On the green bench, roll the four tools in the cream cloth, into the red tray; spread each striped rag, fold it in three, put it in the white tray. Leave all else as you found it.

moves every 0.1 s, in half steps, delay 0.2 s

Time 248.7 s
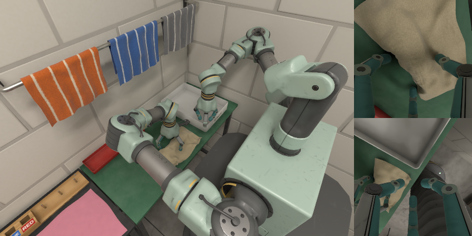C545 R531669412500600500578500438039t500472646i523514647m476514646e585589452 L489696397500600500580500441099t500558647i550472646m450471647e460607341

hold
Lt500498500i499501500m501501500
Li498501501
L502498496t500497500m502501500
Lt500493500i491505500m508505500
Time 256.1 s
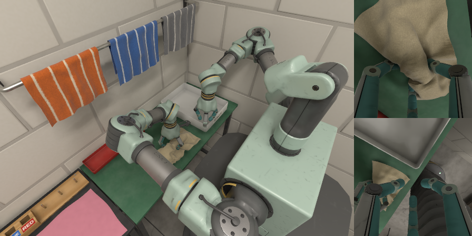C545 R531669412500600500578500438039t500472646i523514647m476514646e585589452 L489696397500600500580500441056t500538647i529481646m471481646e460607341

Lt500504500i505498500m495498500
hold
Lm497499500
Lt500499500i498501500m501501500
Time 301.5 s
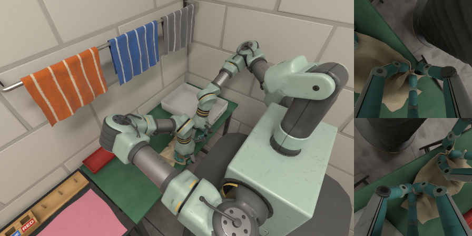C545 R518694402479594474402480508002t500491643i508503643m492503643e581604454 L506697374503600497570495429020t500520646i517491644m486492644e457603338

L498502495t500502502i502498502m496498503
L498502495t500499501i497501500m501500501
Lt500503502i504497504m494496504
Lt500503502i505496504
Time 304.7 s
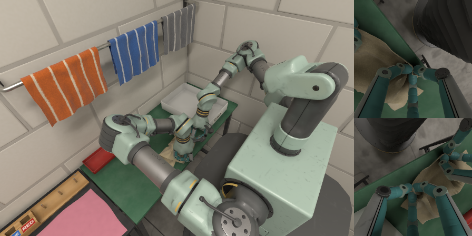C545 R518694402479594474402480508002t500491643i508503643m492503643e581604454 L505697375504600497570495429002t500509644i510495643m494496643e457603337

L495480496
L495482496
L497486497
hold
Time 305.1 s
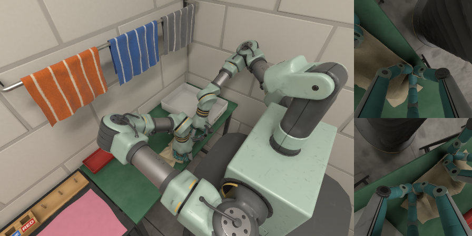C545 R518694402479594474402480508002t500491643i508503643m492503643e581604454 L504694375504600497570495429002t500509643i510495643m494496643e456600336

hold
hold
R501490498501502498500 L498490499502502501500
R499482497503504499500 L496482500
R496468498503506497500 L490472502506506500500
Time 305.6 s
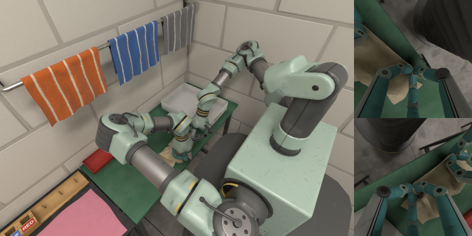C545 R518694402479594474402480508002t500491643i508503643m492503643e581604454 L503693375504600497570495429002t500509643i510495643m494496643e456600336

R494462498506506496500 L486466503508508501500
R490454498507508494500 L482460506511510500500
R487450499507510494500 L480456507511510500500
R484448502507510494500 L476454510511510500500
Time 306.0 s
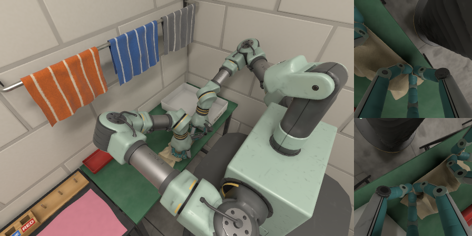C545 R518689402479595476402482511002t500491643i508503643m492503643e579600453 L502689376503600500568498426002t500509643i510495643m494496643e455596333

R485452505507510494500 L476454511511510500500
R482456507506510496500 L473456513511510500500
R480458507506512496500 L473460513511510500500
R476458510505512498500 L470460514510508502500
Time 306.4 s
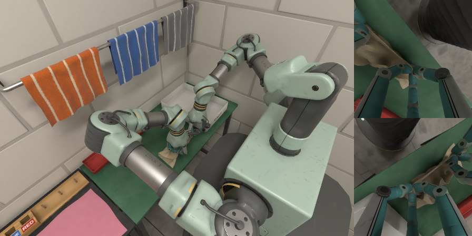C545 R515681403482596481403485516002t500491643i508503643m492503643e577594452 L498681378503600506563503422002t500509643i510495643m494496643e453590328

R476458511506512500500 L470460515509506504500
R471460516506510500500 L469460517509504504500
R469460517508510501500 L469460517509502504500
R464462519506510500500 L466462518507502503500
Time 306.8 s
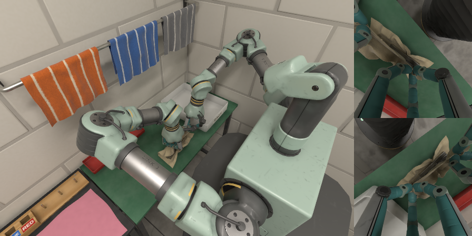C545 R511674405481597486404485523002t500491643i508503643m492503643e575589450 L492675381502599512559508420002t500509643i510495643m494496643e452586324

R461466520507510503500 L464464519507502503500
R461472520506512502500 L461468520507502505500
R460476522507512503500 L463472521508502506500
R462484523507510503500 L463480521508502506500
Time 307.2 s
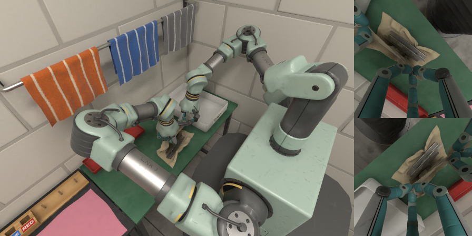C545 R505668409480597491405483528002t500491643i508503643m492503643e573585448 L486669385501599516558513420002t500509643i510495643m494496643e451583321

R462490523507508503500 L463486521507502505500
R463498521506506502500 L461496520507502505500
R462504523505506504500m530485473 L460502522507500505500
R461508525505504504500e473506493 L460508522506500507500
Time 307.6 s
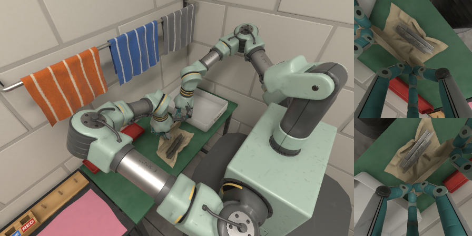C545 R498666414478597495407481533002t500491643i508503643m492503643e569584447 L480666390498598520557518419002t500509643i510495643m494496643e450582320

R461512525506504507500 L459512524504498506500
R461516525507504505500 L461516525504498506500
R461520525506504507500 L461518525504498506500
R463520526505504504500 L461520525506500507500
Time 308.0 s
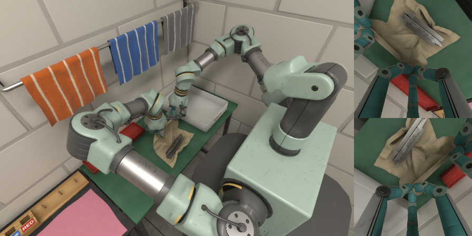C545 R491668418475597499409477534002t500491643i508503643m492503643e565585446 L473667394495597523556522420002t500509643i510495643m494496643e450585320

R464522524505504504500 L462522523506500507500
R467522523505502504500 L465524522
R469522522505502504500 L467524521505498504500
R472524521 L469524522
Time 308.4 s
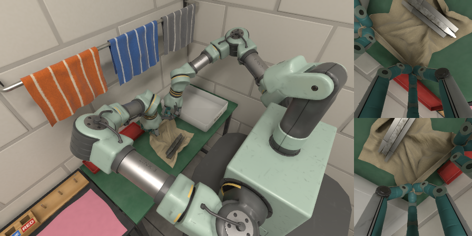C545 R484672423473596502410474536002t500491643i508503643m492503643e561588445 L466671399491596525556526421002t500509643i510495643m494496643e450589322

R472526521503502503500 L470526520503500503500
R472530521 L470530520
R474532520503500503500 L473532519503500503500
R474534520503500503500 L475536518
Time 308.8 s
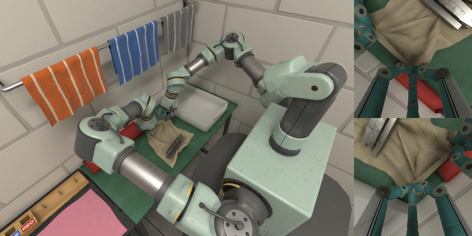C545 R479677427472596504411472536002t500491643i508503643m492503643e557592445 L460676403490596527556528422002t500509643i510495643m494496643e450593325

R475536518 L475536518
R478536517 L479538515501500503500
R481534514501500503500 L479534513
R485526511 L485530509
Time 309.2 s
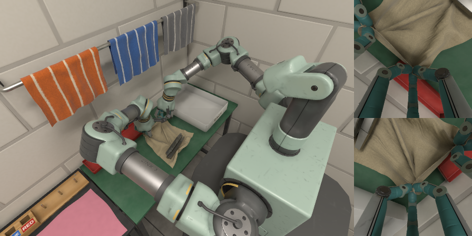C545 R474683431470595505411471536002t500491643i508503643m492503643e554598444 L455683407489595528555529422002t500509643i510495643m494496643e450599327

R491520507 L489522506502500501500
R495510502502502501500
R500504500
hold
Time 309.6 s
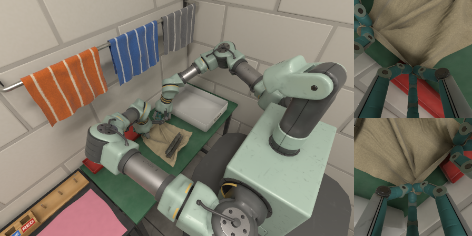C545 R472688433469595505411470535002t500491643i508503643m492503643e552601444 L453688409488595528555530422002t500509643i510495643m494496643e451603329

hold
hold
R500500500 L499502497499498502500
R500504500502500501500 L499506497
R498508499503500499500 L498510499499496502500
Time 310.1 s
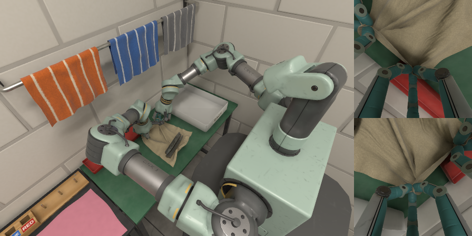C545 R471689433469595505412470536002t500491643i508503643m492503643e552601444 L453689409488595528555530422002t500509643i510495643m494496643e451603329

R497512501505500498500 L498514499497494501500
R497514501506500496500 L496516498497494503500
R497516501 L496516498497494503500
R499514502503500497500 L496514498
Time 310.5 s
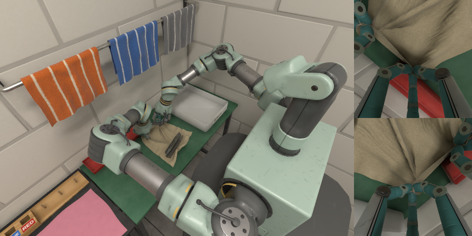C545 R471691434471595508411470535002t500491643i508503643m492503643e550602443 L452692410485595526558530424002t500509643i510495643m494496643e452605330

R502510501 L499510497499496502500
R502504501503500499500
hold
hold
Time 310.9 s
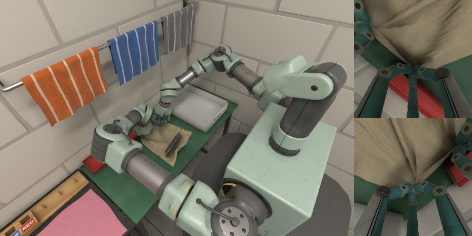C545 R471693434471595508411470534002t500491643i508503643m492503643e549604443 L451694410484595526559530425002t500509643i510495643m494496643e452606332

hold
Rt500521486i472486477m527486477 Lt500479485i472515477m526515477
Rt500509494i485494490m514493490 Lt500491494i484508490m513508490
Rt500495501i502504501m497503501 Lt500505501i501498501m496498501
Rt500490503i509508504m491507504 Lt500510503i507495503m489494504
R501498498t500489503i510509504m489508504 Lt500511504i509493504m488493505
Rt500492503i509507504m491507504 Lt500508503m490494504
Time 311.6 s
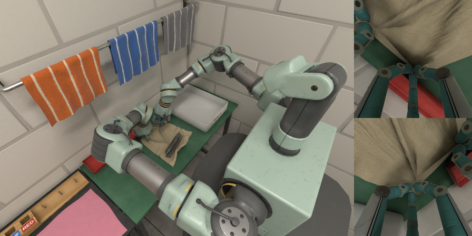C545 R471693434472595509411470534013t500484645i512507645m488506645e549604443 L451694409484595525559530425013t500515645i513493645m488494644e452606332

Rt500498501i504502501m496503501 Li503498501m496497501
Ri501500500 Lt500500499m500499500
Rt500497500i502501500m497501500 Lt500503500i503499500m497498500
Lt500503500
Rm498501500 Lt500503500m497499500
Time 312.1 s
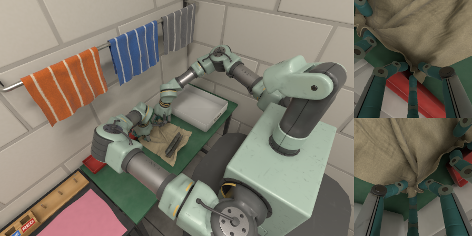C545 R470694434472595509411470534026t500479647i518510647m481511647e548604443 L451694410484595525559530425026t500521647i518490647m482489647e452606332

Li501499500
hold
hold
Rt500496500i504502500m496502500 Lt500504500i504498500m497498500
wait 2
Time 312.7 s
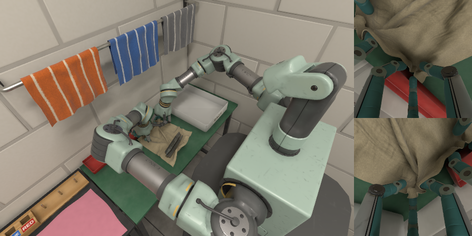C545 R470694434472595509411470534033t500475647i521512647m479512647e548604443 L451694410484595525559530425033t500524647i521488647m479488647e452606332

Lm498499500
hold
Lm498498500
Lm498498500
hold
Lm498498500
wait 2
R503498497506502502500 L503498497500500504500m499498501
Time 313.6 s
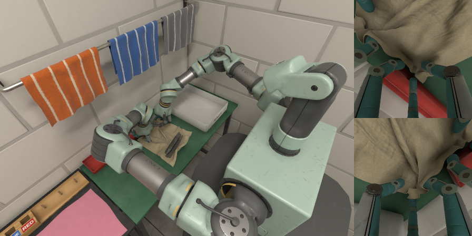C545 R470694434471595509411470534040t500472647i524514647m476514647e548604443 L451694410484595525559530425040t500528647i524486647m476486646e452606332

R504500495509502504500 L503498497501500507500
R505500493511502505500 L506500496502498510500
R505500493511504505500 L506498496502498510500
R503500493513504505500 L506500496502496512500t500501500m501501500
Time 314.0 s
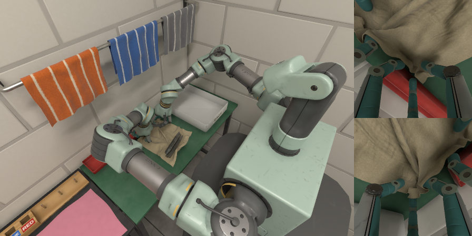C545 R471694434469594512412467533040t500472647i524514647m476514647e549603443 L452694409481594527557533425041t500527646i524486647m475485647e452605332

R503502493513504505500 L508500497502496512500
R501502492
Lt500503501
Rt500499500
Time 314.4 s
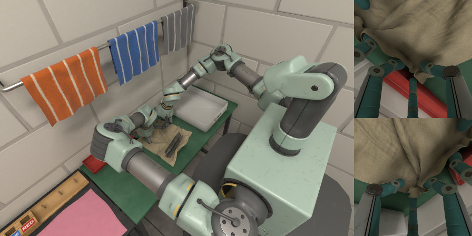C545 R472694434466593516413463532039t500473647i524514647m476514647e550603443 L452694409476593529555538426039t500526646i524486647m475485647e452604332

L504500500497496501500t500504502
Lt500505502
hold
R502500496 L503500497t500506502
R503500499t500499500 L500500494
R506500502 L498500490
R507500505 L497502488t500506502
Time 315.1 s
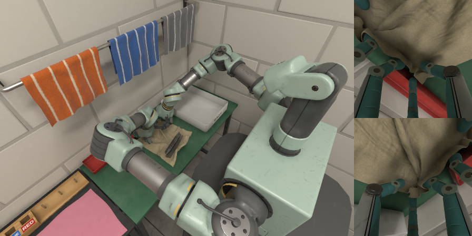C545 R472694434466593516413462532039t500473646i524514647m476514647e550603443 L452694409476592529555538426039t500526646i524486647m476485647e453604332

R508500508t500498501 L493502486t500506502
R510498508 L493502486
R510500508t500497501 L493502486
R510500508 L493504486
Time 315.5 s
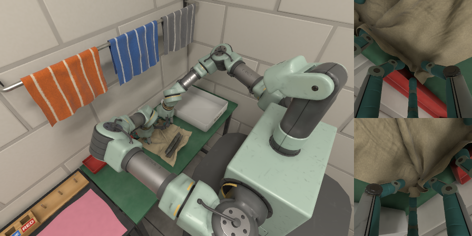C545 R473694435467593518413463532039t500473646i524514647m476514647e550602443 L451694407475593528556538426040t500528647i524486647m476485647e452604331

R508500508 L494504484
R508500508 L494502484
R508500508t500497501 L493502486t500506501
R510502508 L493502486
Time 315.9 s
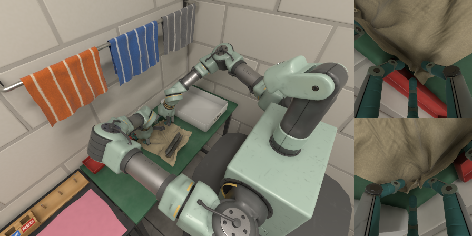C545 R474694437467593518413463533039t500473646i524514647m476514647e551602444 L450694406475593528556537426040t500528647i524486647m476485647e451603330

R510502508t500496501 L493504486
R510500508 L493504486
R510500508 L493502486
R508500508 L493502486t500504502
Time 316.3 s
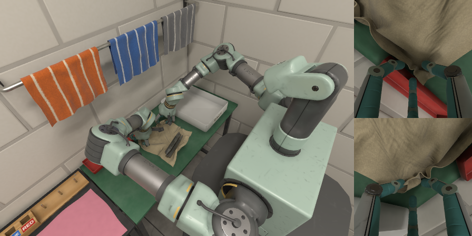C545 R475694438467593518413463533039t500473646i524514647m476514647e553602445 L449694404475593528556537426041t500529646i524486647m476485647e450603328

R506502507
Rt500496502
hold
Lt500503501
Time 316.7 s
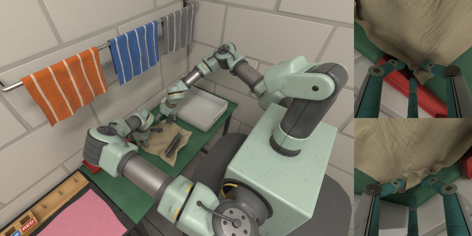C545 R476694439467593518413463533040t500472647i524514647m476514647e554602445 L448693403475593528556537426041t500529647i524486647m476485647e450603327

R502502501
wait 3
R498492504 L495494496
R496480505t500503501i496498500m504498500 L494484498t500503501
R493464506500502500500t500510497i487493495m513493495 L493472497t500502500
R496450500499502497500t500523490i475486486m525486486 L496460494t500494500i496502500m504503500
R504440486494506489500t500502499i499500500m501500500 L495454485493498495500t500491497i492505497m508505497
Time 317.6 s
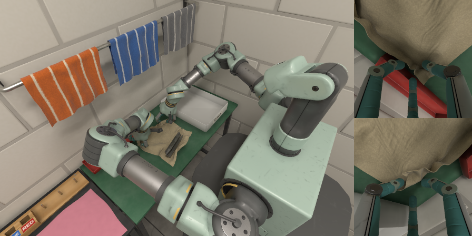C545 R476693440467593518413463533038t500472648i523513647m477513647e554601445 L447692403475593528556537426042t500531648i524486647m476485647e449601326

R512436472489510480500i507504504m493504504 L496452474487494490500t500480492i478513489m522513489
R521440455483514473500t500490505 L497454462482492486500t500495498i495502498m504503498
R526448444482514471500 L499458450481492483500t500490496i489506495m511506495
R530460439483514473500 L506466444481492483500t500507504i510494506m490494506
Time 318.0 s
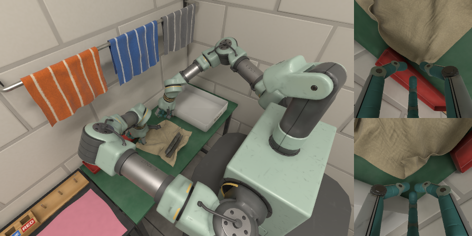C545 R477682437477596515412473539026t500478646i518510646m482510646e552593443 L446684399478595522560530426010t500516643i510495641m490494641e449596324

R531474437486512477500 L511474442481492483500t500506503
R534486440489512485500 L518484447485490485500
R534496440493512491500 L522490453488490488500
R536498441496512494500 L529496458491490490500
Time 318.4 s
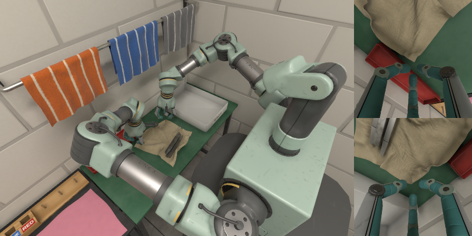C545 R482677428491599508413488547030t500477647i520511647m480512647e550589440 L447680391486598511565518426025t500521646i517490646m483490646e448591320

R536500441495510496500 L532498459493488491500
R536500439495510496500 L535498458495488491500
R537504438495510496500 L536498456495488491500
R539506434496510494500 L540498456494488493500
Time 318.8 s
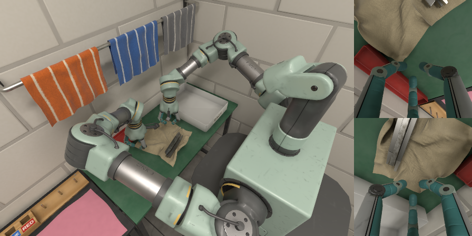C545 R488677418495600505416493553030t500477647i520511647m480512647e550587440 L452680384492600506570510430029t500523646i519489647m480489647e446590317

R541508435496510494500 L543498455494488493500
R540510436495510496500 L544498458496490494500
R537512442495510496500 L542498461496490494500
R529510452 L537498468496492494500
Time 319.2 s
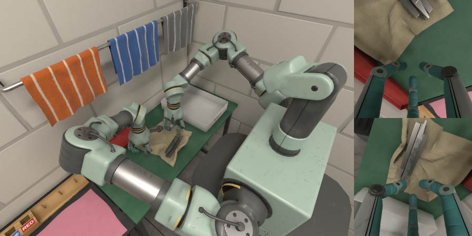C545 R494679407498600503419497558030t500477647i520511647m480512647e548587439 L458680376496600502576504435029t500523646i520489647m480489647e445589313

R522508464497506497500 L530496476498494495500
R514504478
L509498493
hold
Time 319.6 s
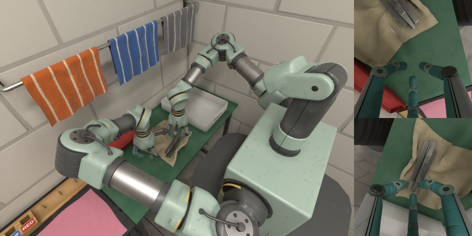C545 R499681399500600501421499562030t500477647i520511647m480512647e547589438 L464680371499600500578501438029t500523646i520489647m480489647e445589311

hold
hold
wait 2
R502498494500498500500t500492500i507504500m493504500 L500496496500494500500t500508500i507496500m493496500
R504498491t500484500i515508500m485508500 L499494493500488500500t500510500i509495500m491495500
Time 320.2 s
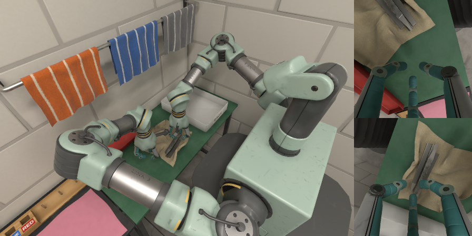C545 R499681398500600500422500562030t500477647i520511647m480512647e547589438 L465680371499600500579501438029t500523646i520489647m480489647e444589311

R506500485499496497500t500476500i521512500m479512500 L496492490500480500500
R508500482497494497500t500474500i524514500m476514500 L495492485500474500500
R509500478496492494500m483510500 L493492482500468500500
R508502475496492494500 L491490481500464500500
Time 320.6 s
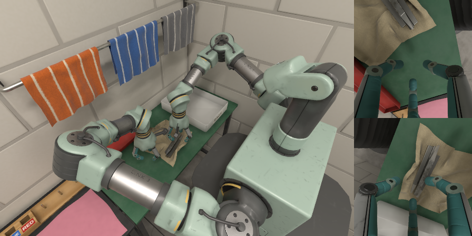C545 R500681397501600500420501561074t500454647i538522647m462522647e546589438 L464679369499600500584501446048t500533647i528484647m472484647e444588310

R508504475496492494500 L489490480500462500500
R507506477496492494500 L490490478500460500500
R509506480494492493500 L490490478500460500500
R508506482495492491500 L491490479500460500500
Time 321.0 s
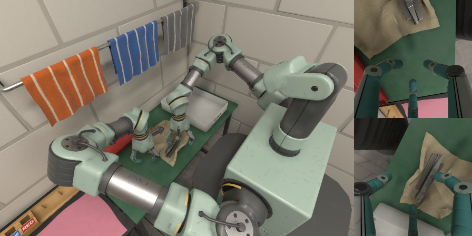C545 R501682392505600497417506556096t500444647i548528647m452528647e544590437 L462678366500600500595500469050t500533646i528484647m472484647e443588306

R508506482497492492500 L491490481500462500500
R507508483496492494500 L491490481500462500500
R504508484496492494500 L491490481500462500500
R505510489494492493500 L491488479500460500500
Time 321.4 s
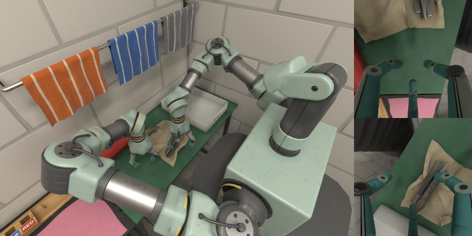C545 R502684389510599495415511552096t500444647i548528647m452528647e541591436 L460677363500600500599500489050t500533646i528484647m472484647e442588302

R504510491496492494500 L491488479500460500500
R503510493496492494500 L491490479500460500500
R502510494496492494500 L491490481500462500500
R502510496496494494500 L491490481500462500500
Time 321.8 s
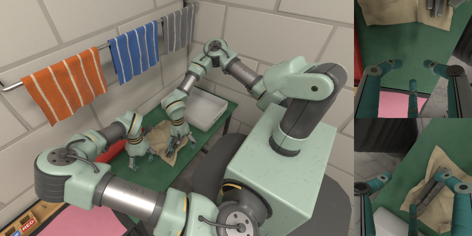C545 R503686388514599493413516547096t500444647i548528647m452528647e539594435 L458675359500600500599500516050t500533646i528484647m472484647e441588298

R503512497497496497500 L491490481500462500500
R503514499 L491490479500462500500
R503516499 L493490482500464500500
R502516501 L494490484500466500500
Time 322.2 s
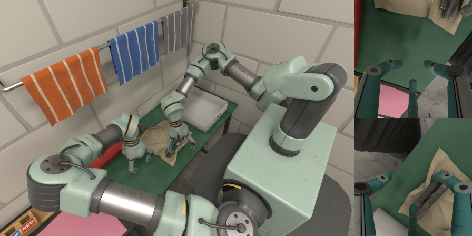C545 R503688387517598491413519545096t500444647i548528647m452528647e538596434 L456674356500600500594500535050t500533646i528484647m472484647e440588293

R503512499 L495492487500472500500
R502508501 L498494490500480500500
L499494493500488500500
L502496496
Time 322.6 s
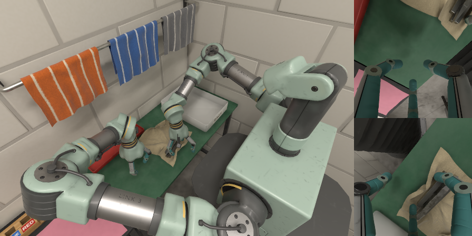C545 R503691387517598491413519545096t500444647i548528647m452528647e538598434 L455673354500600500586500551050t500533646i528484647m472484647e439588290

R503498499
hold
hold
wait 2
R504498502 L504496502
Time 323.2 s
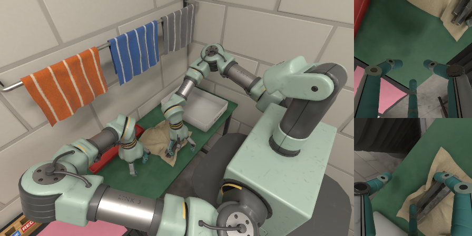C545 R503691387517598491413519545096t500444647i548528647m452528647e538598434 L455673354500600500585500553050t500533646i528484647m472484647e439588290

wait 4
R503498499
R503500499
R503504499
R500508500
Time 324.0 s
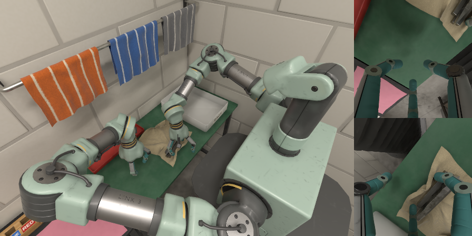C545 R503691388516598491413519545096t500444647i548528647m452528647e538598435 L455672354500600500585500553050t500533646i528484647m472484647e439588290

R500510500
R500512500
R500510500501500498500
R500508500
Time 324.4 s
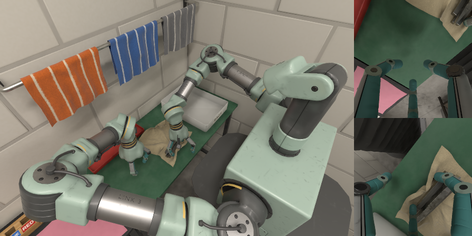C545 R503693388517598491413519545096t500444647i548528647m452528647e537599434 L455672354500600500585500553050t500533646i528484647m472484647e439588290

hold
R503502499
hold
hold
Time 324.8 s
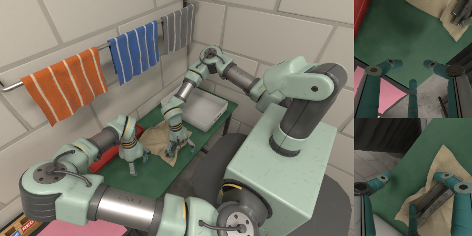C545 R503694388517598492413519545096t500444647i549528647m452527647e537600434 L455672354500600500585500553050t500533646i528484647m472484647e439588290

hold
R499498502
R497498503
R493498506m500501500
R493498506m500502499
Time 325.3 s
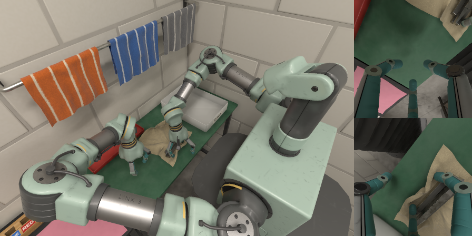C545 R502694388517598492413519545096t500444647i549527647m452527647e537600434 L455672354500600500585500553050t500533646i528484647m472484647e439588290

R491498507500502500500i499501499
R490498509m499502499
R487498510499502502500m499502500
R487498510499502502500i500502500
